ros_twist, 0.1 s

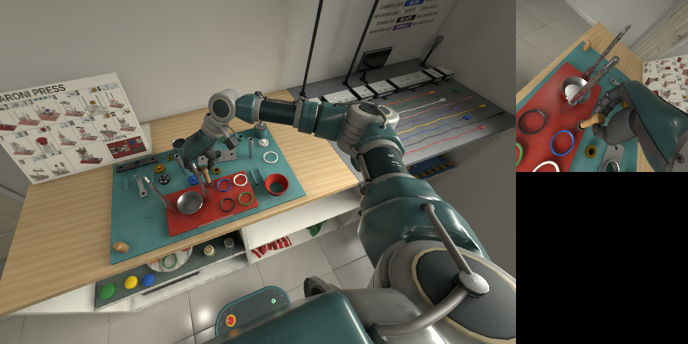R 517 1 131, -1 0 -100, 0 100 0, 16, tips 15 30 124, 24 61 126, 6 62 125, -10 42 56, -22 42 51. Base. Camera 121 -29 639, 53 -20 -83, -36 -93 0

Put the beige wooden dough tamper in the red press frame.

twist: {linear: {x: 0.002, y: -0.001, z: -0.023}, angular: {x: 0.00, y: 0.00, z: 0.00}}
gripper: {position: 0.002}
thumb: {thumb_x: 0.000, thumb_y: 0.000, thumb_z: 0.000}
index: {index_x: 0.000, index_y: 0.000, index_z: 0.000}
middle: {middle_x: 0.000, middle_y: 0.000, middle_z: 0.000}
ring: {ring_x: 0.000, ring_y: 0.000, ring_z: 0.000}
little: {little_x: 0.000, little_y: 0.000, little_z: 0.000}
cmd_vel: {linear: {x: 0.000, y: 0.000}, angular: {z: 0.00}}
